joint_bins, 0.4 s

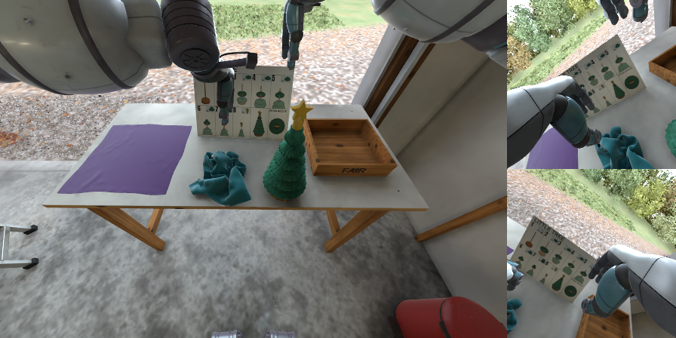R joints 121 41 -70 107 65 -93 62, 762 -100 377, 0 1 -100, 100 0 0, 50, tips 21 23 153, 30 93 155, 5 93 154. L joints 127 45 -92 123 60 -83 79, 686 82 256, 2 2 -100, -100 2 -2, 50, tips 21 -23 153, 29 -93 155, 6 -93 155. Torso joints 418. Base. Head 0 52. Camera 219 1 563, 62 0 -78, 0 -100 0

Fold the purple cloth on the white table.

128 128 128 128 128 128 128 107 128 128 128 128 128 128 128 128 128 114 149 119 115 116 157 106 107 128 128 128 128 128 128 128 128 128 129 128 128 128 128 128
